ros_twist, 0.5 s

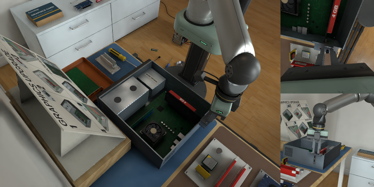R 532 391 109, 0 0 -100, -94 -33 0, 16. Camera 961 449 693, -44 -39 -81, -71 70 5

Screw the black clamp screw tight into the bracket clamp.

twist: {linear: {x: 0.001, y: 0.000, z: -0.001}, angular: {x: 0.00, y: 0.00, z: 0.00}}
gripper: {position: 0.000}
